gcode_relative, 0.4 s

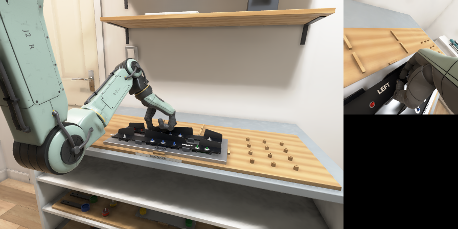R 543 70 38, 0 6 -100, 72 -69 -4, 2, tips 22 41 129, 24 71 131, 8 53 90, -13 48 80. Base. Camera -8 -375 312, 78 56 -27, 59 -81 3

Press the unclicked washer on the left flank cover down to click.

G91 G1 X-0.2 Y-0.2 Z-5.8 A0.0 B0.0 C0.0 S0.0
M100 (thumb) 0.1 0.5 -1.0
M100 (index) 0.3 -1.5 -0.9
M100 (middle) 0.0 -0.1 -1.2
